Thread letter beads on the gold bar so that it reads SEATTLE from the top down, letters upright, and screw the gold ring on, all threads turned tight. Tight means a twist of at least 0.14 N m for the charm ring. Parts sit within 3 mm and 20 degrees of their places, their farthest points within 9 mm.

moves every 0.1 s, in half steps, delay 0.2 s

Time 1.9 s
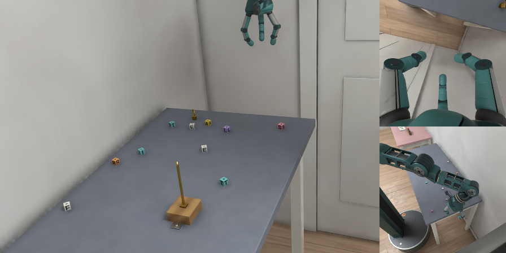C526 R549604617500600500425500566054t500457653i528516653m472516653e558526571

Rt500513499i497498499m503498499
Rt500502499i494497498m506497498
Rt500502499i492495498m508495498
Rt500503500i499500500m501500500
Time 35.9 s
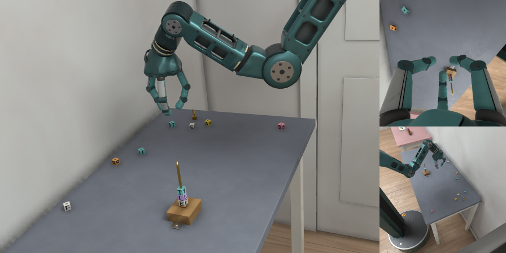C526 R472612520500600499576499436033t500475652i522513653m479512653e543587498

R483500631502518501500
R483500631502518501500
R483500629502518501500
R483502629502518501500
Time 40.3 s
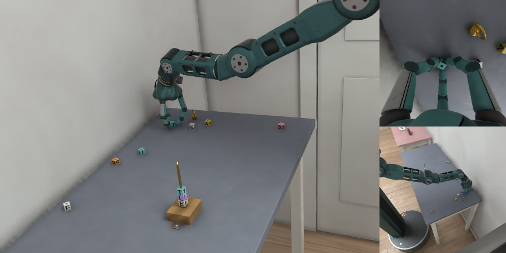C526 R465659586500600500557500418017t500483653i515508653m486508653e529593534

Rt500505496i492496495m508496495
Rt500505497i493496496m507496496
hold
hold
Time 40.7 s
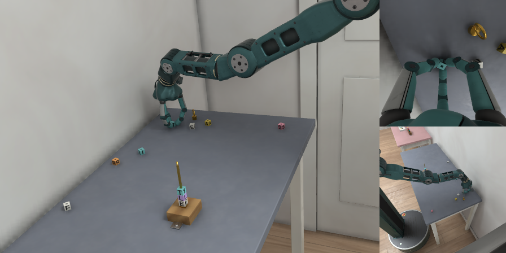C526 R465659586500600500556500417015t500483652i514508652m487508652e529593534

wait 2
R500498500
R500486500e498484499
R500470500e498466499
R499454502e498454499
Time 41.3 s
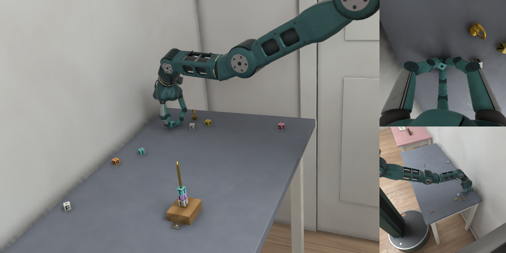C526 R465658586500600500556500417015t500483652i514508652m487508652e529592534

R500446500e501458498
R500446500e501460498
R500454500e501460498
R500460500e498458499
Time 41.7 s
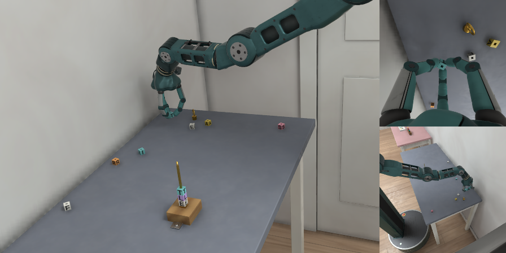C526 R465646586500600500556500417015t500483652i514508652m487508652e529583534

R500462500e498458499
R500458500e498458499
R500460500e498458499
R500470500e498456499
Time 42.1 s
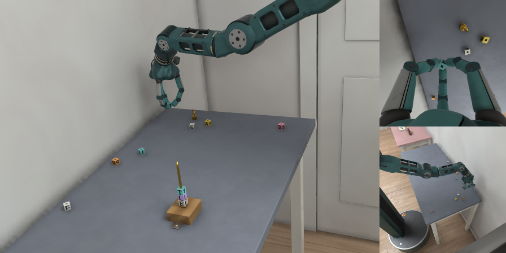C526 R465637586500600500556500417015t500483652i514508652m487508652e529574534

Re498472499
R500496500
hold
hold
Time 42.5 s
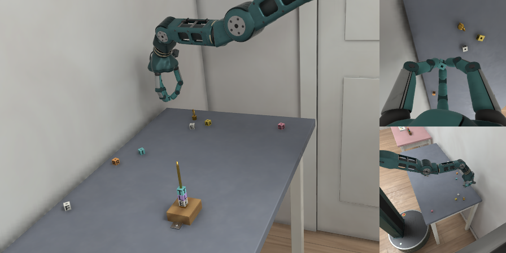C526 R465634586500600500557500417015t500483652i514508652m487508652e529569534

hold
R503494482
R504490458
R508486428501496498500
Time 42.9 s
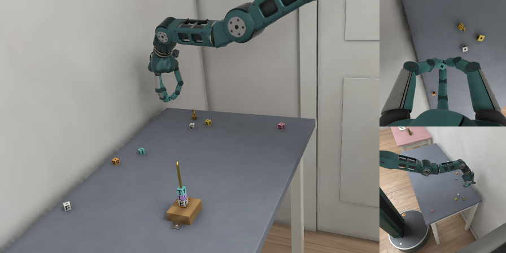C526 R465634583500600500556500417015t500483652i514508652m487508652e529571533

R514480404501492498500
R515478385500486500500
R516476377500484500500
R517476375498484499500
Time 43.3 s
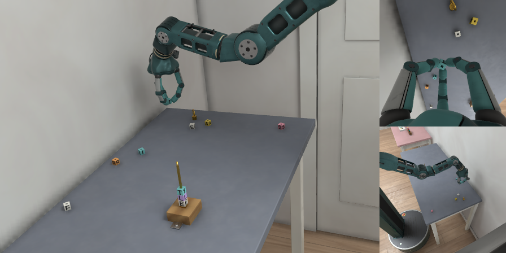C526 R467630562499600501562501422015t500483652i514508652m487508652e535585521

R518476373499482497500
R516476372499482497500
R516476372498484499500
R516474372498484499500
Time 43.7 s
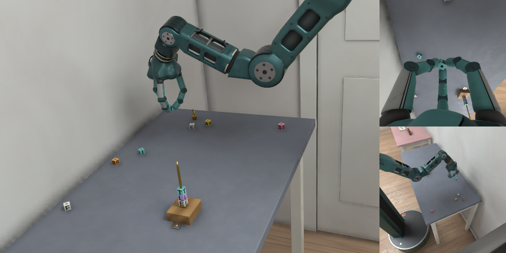C526 R470625539500600501571501429015t500483652i514508652m487508652e540594507

R516474372498482499500
R516476372499482497500
R513476373499484497500
R513476373498484499500
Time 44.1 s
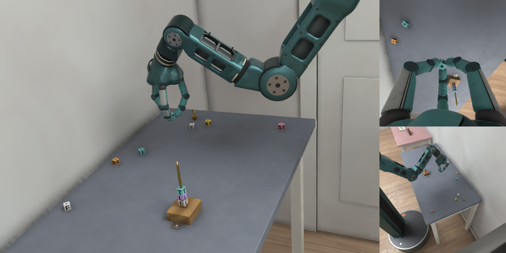C526 R473620511500600501579501439015t500483652i514508652m487508652e543597496

R516478372498482499500
R518482373500482500500
R515486374500484500500
R513496384498486499500
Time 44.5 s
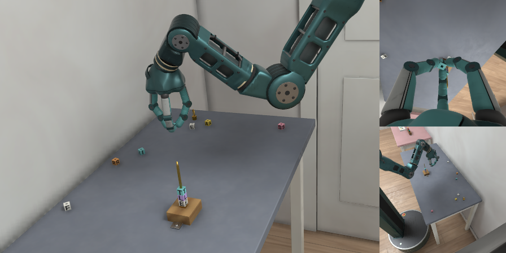C526 R476615484500600501586501449015t500483652i514508652m487508652e544597484

R513504401499490497500
R510506428498494499500
R506506453
R502504479
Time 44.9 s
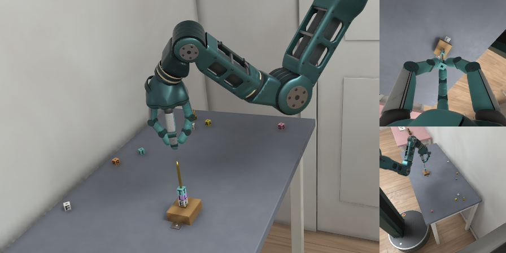C526 R479615463500600501590500456015t500483652i514508652m487508652e544596474

R500502494
hold
hold
R499508502
R501518503
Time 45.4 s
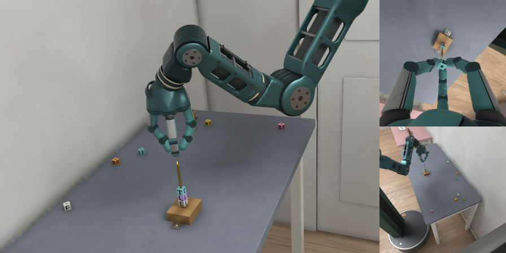C526 R479616460500600500590500456015t500483652i514508652m487508652e545596473

R502522501
R500520500
R500520500
R500522500
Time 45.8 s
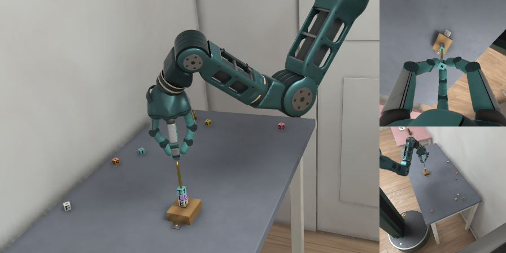C526 R479620460500600500590500456015t500483652i514508652m487508652e546597474

R500522500
R500524500
R500534500
R502546501
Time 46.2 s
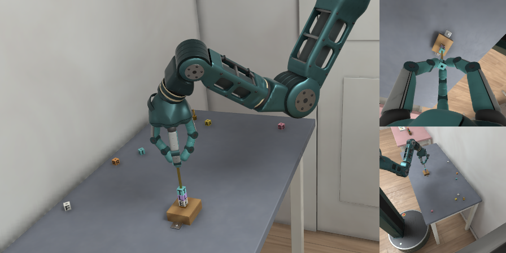C526 R479624460500600500590500456015t500483652i514508652m487508652e548599475

R502554501
R500556500500500500500
R500544500
R500526500
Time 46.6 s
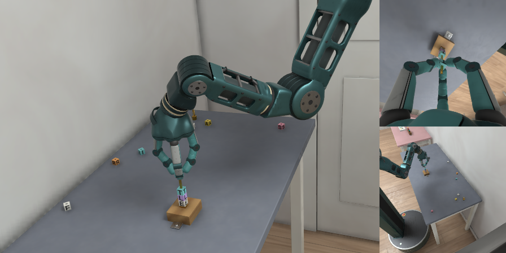C526 R479636460500600500590500456015t500483652i514508652m487508652e552601476

R500512500
hold
hold
hold
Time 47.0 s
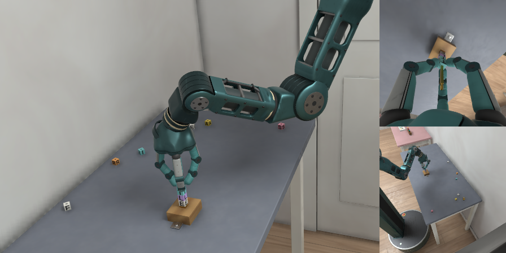C526 R479639460500600500590500456015t500483652i514508652m487508652e553601476

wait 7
Rt500504499i494496497m506497497
Rt500502500i497498499m503499499
Rt500499500i501500500m499500500
hold
Rt500498500i502501500m499501500
Rt500498500i502501500m498501500
Rt500496500i504502500m496502500
Rt500494500i506503500m493504500
hold
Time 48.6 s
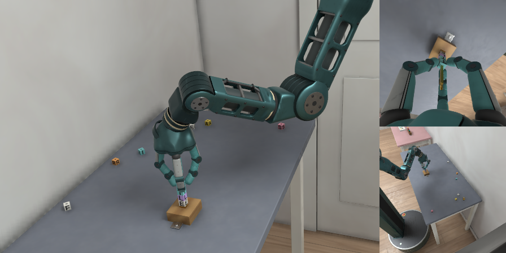C526 R479639460500600500590500456021t500481653i516509653m485509653e553601476

hold
hold
Rt500499500
R500498500
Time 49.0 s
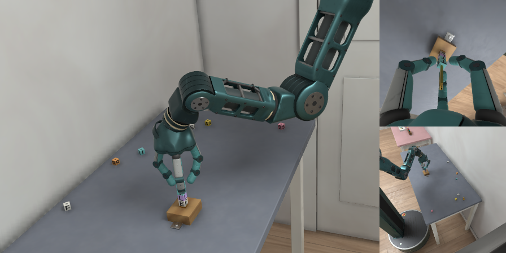C526 R479639460500600500590500456033t500475653i522513653m478513653e553602477

R500484500
R500464500
R500436500
R499410502
R501406513
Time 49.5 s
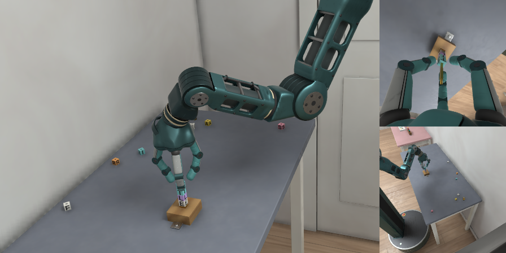C526 R479634460500600500590500456034t500475653i522513653m478513653e551600476

R503422529
R507452561501510498500
R511482593501524498500
R514508618500538500500
